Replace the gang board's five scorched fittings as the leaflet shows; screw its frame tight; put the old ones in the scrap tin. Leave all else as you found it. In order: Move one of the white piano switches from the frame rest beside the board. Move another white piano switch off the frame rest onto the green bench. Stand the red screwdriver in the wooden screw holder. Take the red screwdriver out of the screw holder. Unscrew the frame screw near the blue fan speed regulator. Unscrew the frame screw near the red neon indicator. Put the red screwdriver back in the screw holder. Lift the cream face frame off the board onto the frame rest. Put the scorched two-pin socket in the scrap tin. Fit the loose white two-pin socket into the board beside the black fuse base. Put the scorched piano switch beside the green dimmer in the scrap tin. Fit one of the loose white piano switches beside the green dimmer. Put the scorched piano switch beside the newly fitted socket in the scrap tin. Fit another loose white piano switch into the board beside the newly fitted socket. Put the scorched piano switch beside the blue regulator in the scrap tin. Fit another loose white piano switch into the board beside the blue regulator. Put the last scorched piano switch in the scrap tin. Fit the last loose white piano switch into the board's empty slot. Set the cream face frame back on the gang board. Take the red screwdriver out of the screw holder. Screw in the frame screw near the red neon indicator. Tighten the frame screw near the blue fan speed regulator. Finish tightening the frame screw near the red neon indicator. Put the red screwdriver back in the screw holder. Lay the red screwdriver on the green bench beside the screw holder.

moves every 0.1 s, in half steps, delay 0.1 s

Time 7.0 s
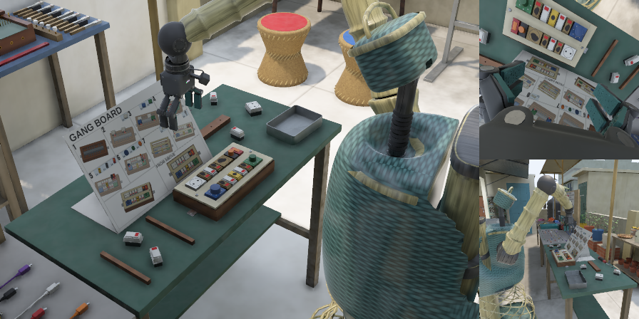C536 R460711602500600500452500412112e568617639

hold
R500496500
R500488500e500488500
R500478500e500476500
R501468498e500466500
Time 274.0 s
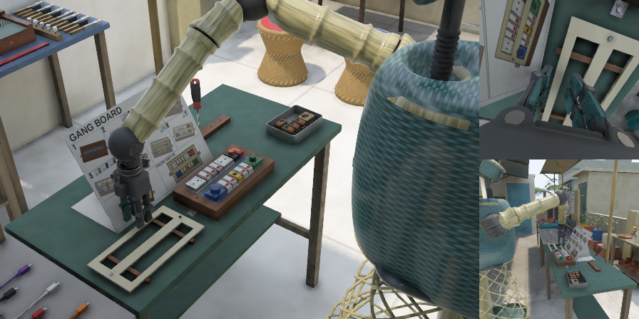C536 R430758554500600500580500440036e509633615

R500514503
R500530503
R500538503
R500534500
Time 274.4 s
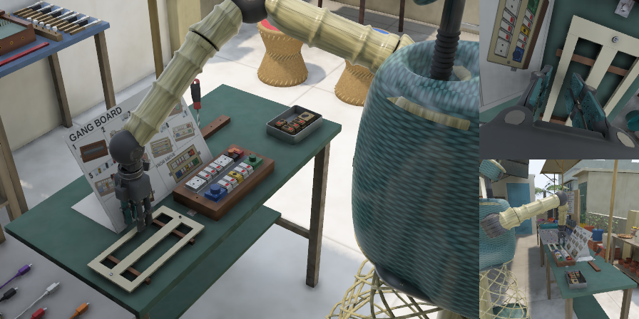C536 R430762555500600500580500440036e508634615

R500520500
hold
hold
R501498498500498500464
hold
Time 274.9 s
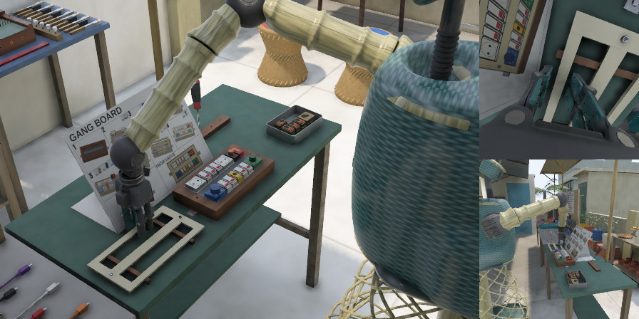C536 R430766555500600500580500440036e507637614

R500500500500500500500
hold
hold
hold
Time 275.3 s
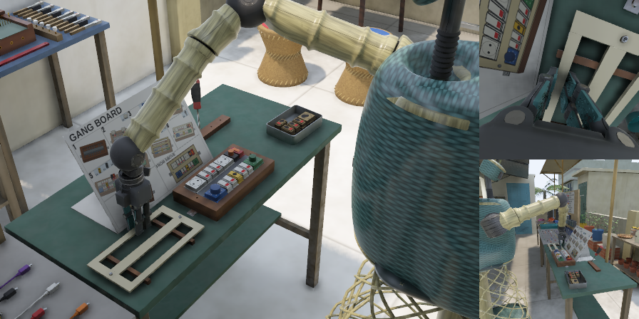C536 R430766555500600500580500440017e507637614

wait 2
R501486498
R502470501e509484509
R503462502e511482512
R505466506
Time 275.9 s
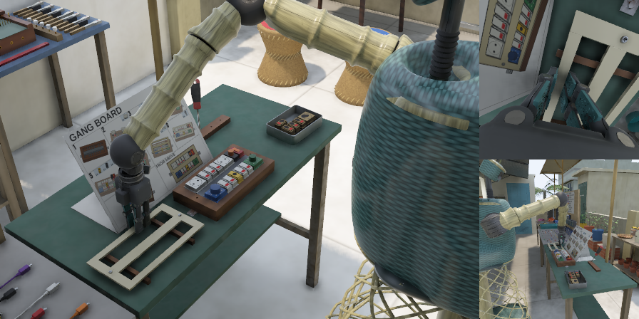C536 R430763555500600500580501440017e508635615

R509472511
R512474518
R520472527
R528472537
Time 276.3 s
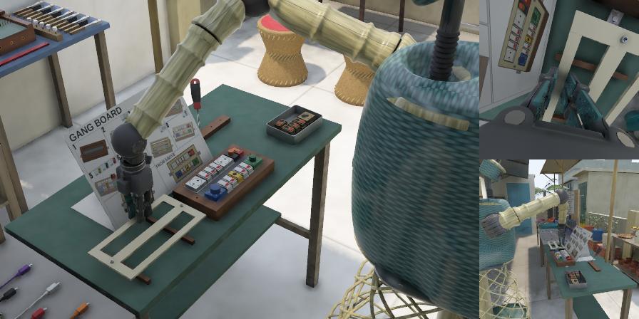C536 R432756557499600500580501440017e511630618

R534472549e531470546
R541472556e537470555
R547472562e543466557
R549472566e547466555
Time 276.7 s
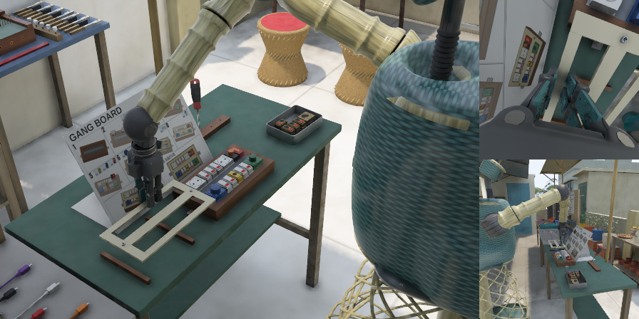C536 R439750567499600500580501440017e518623627

R549476566e547470555
R549478566e550472555
R549480566e551474553
R550482567e552478554
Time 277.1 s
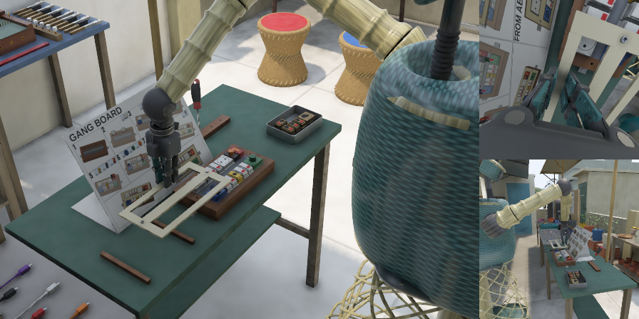C536 R450745582499600500580501440017e528616639

R549486569e554480552
R549490569e552484551
R550494567e553488550
R549496569e554488548
